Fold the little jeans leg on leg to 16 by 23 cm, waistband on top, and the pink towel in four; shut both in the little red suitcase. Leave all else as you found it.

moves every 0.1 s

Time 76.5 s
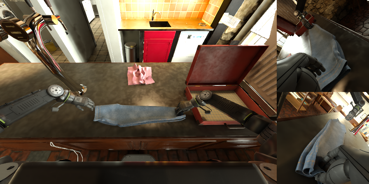C552 R577655322493600500400493495014t513533605i518560605m503561605r489541602l476542592e617581262 L415638321500600500400500491050t512492604i518430605m503429606r489429602l477427592e376570255 E500552

Rt507540471i499474490m501485495r500512500
Rt505529477i500478491
Rt505527480
hold
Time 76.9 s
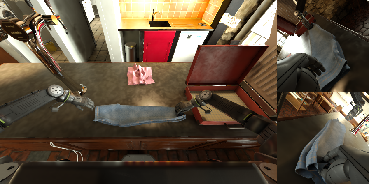C552 R577656322492600500400492495000t515546599i520558605m504556604r489552602l477554592e617581262 L415638321500600500400500491050t512492604i518430605m503429606r489429602l477427592e376570254 E500552

hold
Rm499490496
hold
Ri497477491
hold
hold
Rt504525480
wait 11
R502497498
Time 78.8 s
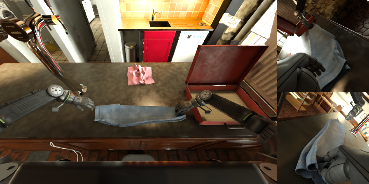C552 R577656322492600500400492495000t515546600i519558605m503556604r489552602l477554592e617581262 L415638321500600500400500491050t512492604i518430605m503429606r489429602l477427592e376570254 E500552

R501492498
R500485498
R499479499
R496473499500500499500
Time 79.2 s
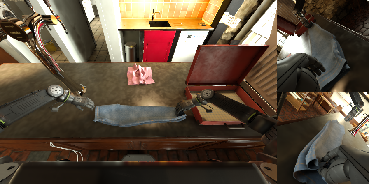C552 R576652322493600500400493495000t515547599i519558605m503556604r489553602l477554592e618579261 L415638321500600500400500491050t512492604i518430605m503429606r489429602l477427592e375570254 E500552

R494470498500501499500
R489467498500501499500
R485465499
R480464499500500499500
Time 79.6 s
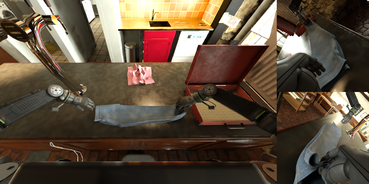C552 R572639322494600500400494496000t515547599i519558605m503555604r489553602l477554592e621575259 L415638321500600500400500491050t512492604i518430605m503429606r489429602l477427592e375570254 E500552

R477465499
R474467498500500499500e501490506
R471469498500501499500
R467472497500501498500
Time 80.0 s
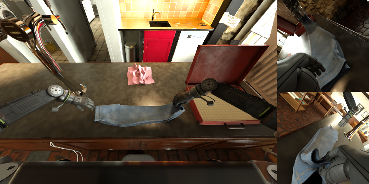C552 R563628322496600500400497496000t515547599i519558605m503555604r489553602l477554592e621571261 L415638321500600500400500491050t512492604i518430605m503429606r489429602l477427592e375570254 E500552

R465475497500501497500
R464479497500500496500
R465483498500500496500
R469487498500500497500
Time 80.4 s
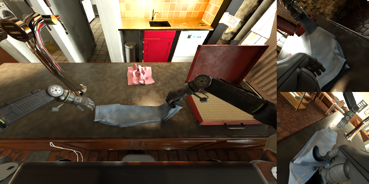C552 R552622321501600500400501497000t515547599i519558605m503555604r489553602l477554592e619571266 L415638321500600500400500491050t512492604i518430605m503429606r489429602l477427592e375570254 E500552

R475490498500500497500
R485494498m501491497
hold
hold
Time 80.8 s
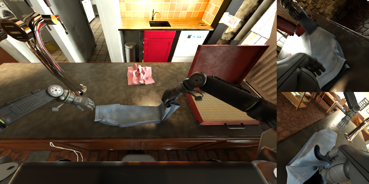C552 R546619321504600500400504497000t515547599i520558605m503555604r489553602l477554592e617572270 L415638321500600500400500491050t512492604i518430605m503429606r489429602l477427592e375570254 E500552

hold
Ri497476491
hold
hold
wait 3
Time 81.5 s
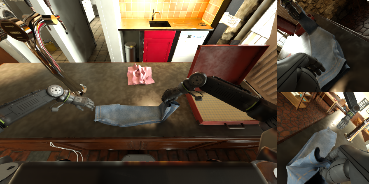C552 R546619321503600500400503497000t513547599i516558605m503555604r489553602l477554592e617572269 L415638321500600500400500491050t512492604i518430605m503429606r489429602l477427592e375570254 E500552

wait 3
R499499499
R493498499501501499500
R484496498501501498500
R474495498501500497500
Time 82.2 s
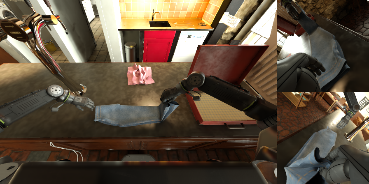C552 R543619321505600500400505498000t513547599i516558605m503555604r489553602l477554592e616572271 L415638321500600500400500491050t512492604i518430605m503429606r489429602l477427592e375570254 E500552

R467495498500500496500
R461497498500500495500e478504529
R458500497500501494500
R456503497501501494500
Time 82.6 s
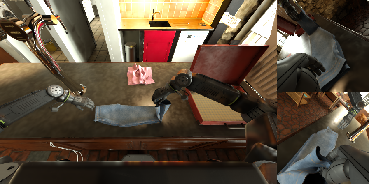C552 R530618320511599500401511498000t513547599i516558605m503555604r489553602l477554592e609574280 L415638321500600500400500491050t512492604i518430605m503429606r489429602l477427592e375570254 E500552

R457506497501501495500m501491497
R457509497501500495500e466507529
R459512497501500495500e465501529
R461516497501500494500e465500527
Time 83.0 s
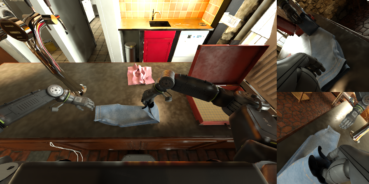C552 R515621320518598500402518498000t513547599i515558605m502555604r489553602l477554592e598576290 L415638321500600500400500491050t512492604i518430605m503429606r489429602l477427592e375570254 E500552

R464519497501501494500r500499500
R467522497500501495500
R469524498500501495500
R473527498501500495500
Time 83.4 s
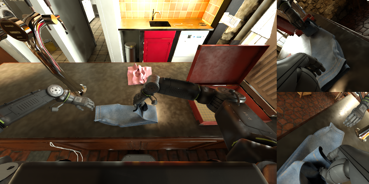C552 R503629320525597500403525499000t513547599i515558605m502554604r489552602l477554592e586579297 L415638321500600500400500491050t512492604i518430605m503429606r489429602l477427592e376569254 E500552

R476528498501500494500
R480529497501500495500
R484528497501501495500
R489527498501501496500
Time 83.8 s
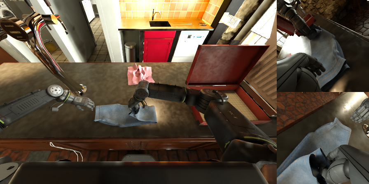C552 R497640319532595500405532500000t513547599i515558605m502554604r489552602l477554592e576583299 L415638321500600500400500491050t512492604i518430605m503429606r489429602l477427592e376569254 E500552

R492526498501500496500
R495523498500500497500
R497519499500500497500
R498515499
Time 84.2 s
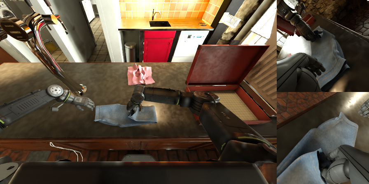C552 R495647319536593500407536500000t513547599i515558605m502554604r489552602l477554592e571586299 L415638321500600500400500491050t512492604i518430605m503429606r489429602l477427592e376569254 E500552

R500511499501500498500
R500506499
R501502499
hold
hold
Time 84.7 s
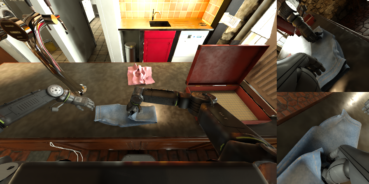C552 R494650319537593501407537500000t513547599i515558605m502554604r489552602l477554592e569588299 L415638321500600500400500491050t512492604i518430605m503429606r489429602l477427592e376569254 E500552

hold
hold
R502500499
hold
hold
R502499499
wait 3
R499499499t504521485i502478492m501493497r500502500l500501500
R497499499t501501498i502489497m501500499r500507500l500506500
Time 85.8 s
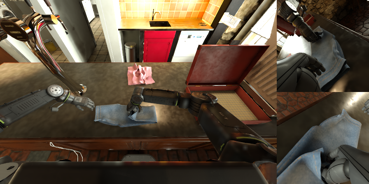C552 R494650319537593501407537500000t514547599i517558605m503555604r489553602l477555592e570588299 L415638321500600500400500491050t512492604i518430605m503429606r489429602l477427592e376569254 E500552

R496499499t499476505i501502500m501508501r500510500l500511500
R496498499t498467505i500507500m501511501r500510500l500511500
R497498498t498465504i500510500m500511501r500509500l500508500
R497498498t499480501i500507500m500505500
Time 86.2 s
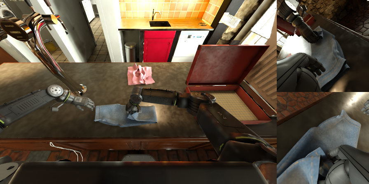C552 R493649319537593501407537500038t512515604i518565605m503566605r489565602l477567592e568588299 L415638321500600500400500491050t512492604i518430605m503429606r489429602l477427592e376569254 E500552

R497498498t500493500
R496498499t500501500
R496498499
R495498499
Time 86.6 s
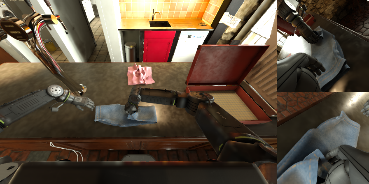C552 R491649319537593501407537500040t512513604i518566605m503566605r489566602l477568592e567588299 L415638321500600500400500491050t512492604i518430605m503429606r489429602l477427592e376569254 E500552

R490498499500500501500
R483498499500500502500
R471496499500500505500e478500503
R464492498500500507500e475499503
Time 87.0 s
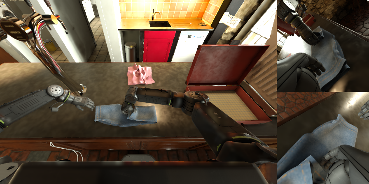C552 R484648319534594500406534500040t512513604i518566605m503566605r489566602l477568592e562588300 L415638321500600500400500491050t512492604i518430605m503429606r489429602l477427592e375570254 E500552

R465482498500500510500
R474472498500500513500
R494461499500500514500
R513456499500500513500
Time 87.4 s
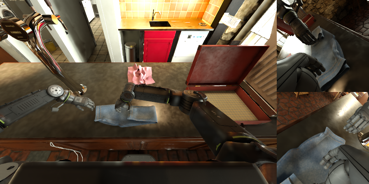C552 R476639319521598500402521500040t512513604i518566605m503566605r489566602l477568592e560587301 L415638321500600500400500491050t512492604i518430605m503429606r489429602l477427592e376570254 E500552

R527461499500500512500
R534471499500500510500
R536484499500500507500
R537493499500500505500
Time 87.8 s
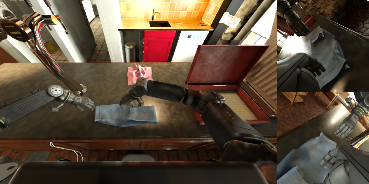C552 R484630319510599501401510500040t512513604i517566605m503566605r489566602l477568592e574585299 L415638321500600500400500491050t512492604i518430605m503429606r489429602l477427592e375570254 E500552

R539498499499500503500
R541500499499500503500
R544500499
R546500499500500502500
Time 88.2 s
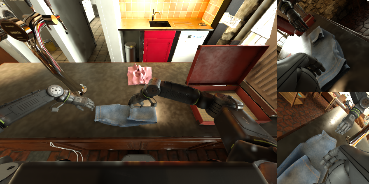C552 R500629319506600500400506500040t512513604i517566605m503566605r489566602l477568592e587584293 L415638321500600500400500491050t512492604i518430605m503429606r489429602l477427592e376570254 E500552

R549501499500500502500e539491479
R551501499500500503500
R553501499
R555502499499500503500
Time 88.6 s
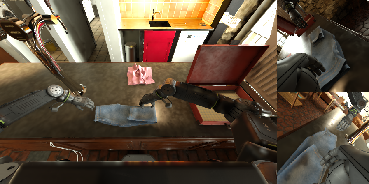C552 R517629319503600501400503500040t512513604i517566605m503566605r489566602l477568592e601581285 L415638321500600500400500491050t512492604i518430605m503429606r489429602l477427592e375570254 E500552

R552502499
R547502500500500502500
R538501499500500501500
R529501499
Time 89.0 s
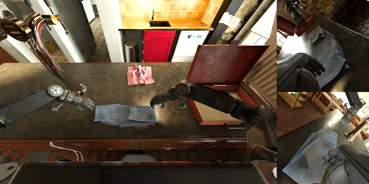C552 R532630319500600501400500500040t512513604i517566605m503566605r489566602l477568592e611578275 L415638321500600500400500491050t512492604i518430605m503429606r489429602l477427592e375570254 E500552

R517500499
R508500499
hold
hold
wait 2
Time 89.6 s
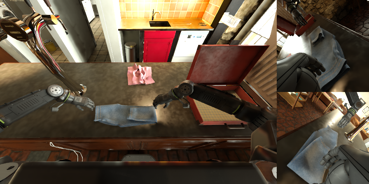C552 R535630319500600500400500500040t512513604i517566605m503566605r489566602l477568592e613577273 L415638321500600500400500491050t512492604i518430605m503429606r489429602l477427592e375570254 E500552

hold
R500500499
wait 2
R505499499500503500500 L504501499
R511498500500506501500 L507503499500500499500
R519497502500510501500 L512505499
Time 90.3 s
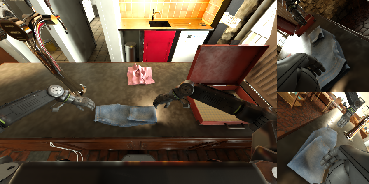C552 R536630319500600500400500503040t512513604i517566605m503566605r489566602l477568592e614577272 L416639321500600500400500491050t512492604i518430605m503429606r489429602l477427592e376570254 E500552

R524497504500512500500 L515507499501499498500
R528496505500514500500 L516509499501499498500
R529496505500515500500 L515510499501499497500
R529496504500516500500 L513511499
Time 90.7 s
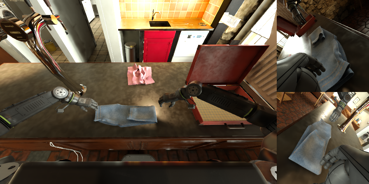C552 R545629321500600500402500519040t512513604i517566605m503566605r489566602l477568592e618573266 L421642321503600500400503491050t512492604i518430605m503429606r489429602l477427592e376572255 E500552

R529496505500515500500 L512512499500499497500
R529495505500515500500 L510513499
R529496505500515500500 L508513499500499498500
R529496504500515500500 L506514499501500498500
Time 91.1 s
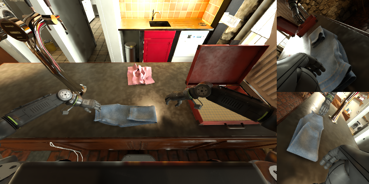C552 R555628323499600500407499536040t512513604i517566605m503566605r489566602l477568592e622569260 L424646321506600500401506490050t512492604i518430605m503429606r489429602l477427592e378576256 E500552

R529496504500515499500 L504515499e504506505
R529495505501516499500 L502516499
R528496505501515500500 L502516499500500500500
R525496505500514500500 L501515499
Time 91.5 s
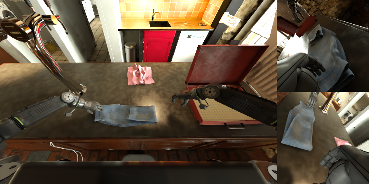C552 R565627325500600500415500553040t512513604i517566605m503566605r489566602l477568592e625565254 L425652321507600501401507490050t512492604i518430605m503429606r489429602l477427592e379578258 E500552

R522497503500512500500 L501512499
R517497502500510500500 L500510499
R513498501500507500500 L500507499
hold
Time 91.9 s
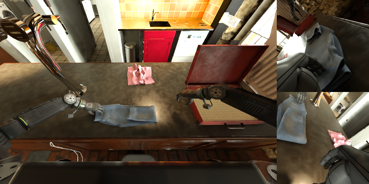C552 R571626327500600500423500563040t512513604i517566605m503566605r489566602l477568592e626563251 L426655321507600501401507490050t512492604i518430605m503429605r489429602l477427592e380580258 E500552

R504499500
L499504499i500499500
hold
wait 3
R498499500 Lt501500500
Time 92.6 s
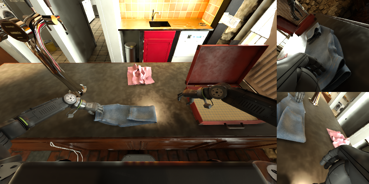C552 R572626327500600500423500564040t512513604i517566605m503566605r489566602l477568592e626563251 L425655322507600501401507490050t512492604i518430605m503429605r489429602l477427592e380580259 E500552

R498499501
hold
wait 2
R499500499 Lt500497500i500502500m500503500r500503500l500503500
Lt500494500i500505500m500505500r500505500l500505500
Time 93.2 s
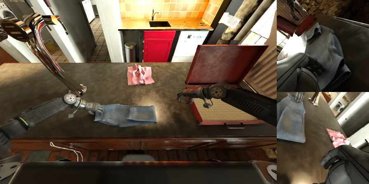C552 R572626328500600500423500564040t512513604i517566605m503566605r489566602l477568592e626563252 L425655322507600501401507490050t512492604i518430605m503429605r489429602l477428592e380580259 E500552

Li500505500r500505500
Li500505500m500505500r500505500l500504500
Lt500495500i500505500m500505500r500505500l500504500
Lt500495500i500505500r500505500l500504500
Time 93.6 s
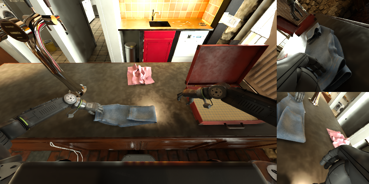C552 R572626327500600500423500564040t512513604i517566605m503566605r489566602l477568592e626563252 L425655321507600501401507490044t512488604i518432605m503432605r489435602l477434592e380580259 E500552

Li500505500m500505500r500505500l500504500
Lt500496500i500505500r500505500l500504500
Lt500496500i500505500m500505500r500505500l500504500
Lt500496500i500505500r500505500l500505500
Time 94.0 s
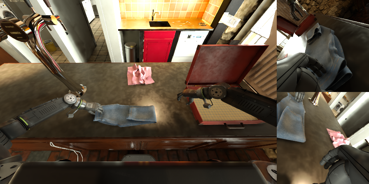C552 R572626327500600500423500564040t512513604i517566605m503566605r489566602l477568592e626563252 L426655322508600501401508490038t512485604i518434606m503434605r489440602l477439592e380580259 E500552

Lt500496500i500505500m500505500r500505500l500505500
Lt500496500i500506500r500505500l500505500
Lt500496500r500506500l500505500
Lt500496500i500506499m500505500r500506500l500505500
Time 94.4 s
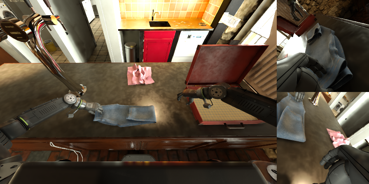C552 R572626327500600500423500564040t512513604i517566605m503566605r489566602l477568592e626563252 L426655322508600501401508490032t513481605i518437606m503436605r489444603l477445592e380580259 E500552

Lt500495500i500507499r500507499l500505500
Lt500495500r500507499l500505500
Lt500495500m500504500r500507499l500505500
Lt500494500i499500500m500504501r500506499l500506500
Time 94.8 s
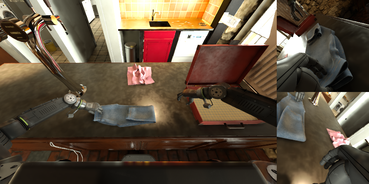C552 R572626327500600500423500564040t512513604i517566605m503566605r489566602l477568592e626563252 L426655322508600501401508490027t512479605i518439605m503439605r489449603l477451592e380580259 E500552

Lt500494499m500504500r501507499l500506500
Lt500492499m500502500r501507499l500506500
Lt500492499m501500500l500505500
Lr500503499
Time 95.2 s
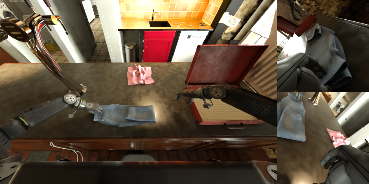C552 R572626328500600500423500564040t512513604i517566605m503566605r489566602l477568592e626563252 L426655322508600501401508490024t512476605i517439605m503439605r489453603l476458592e380580259 E500552

Lt501489497i500505499m500503499r500492499l499493500
Lt503473489i500515497m500508498l501484500
Lt506461477i500523493m500513496
Lt506464476i500523492m500514496
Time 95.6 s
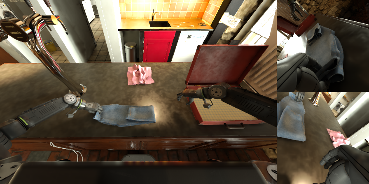C552 R572626327500600500423500564040t512513604i517566605m503566605r489566602l477568592e626563252 L426655322508600501401508490005t515460600i518443605m503441604r489447601l477447592e380580259 E500552

Lt504474481i499521492m500513496r501504499l500498499
Lt503475482
Li499522492l500502500
Lm501512496r500502500
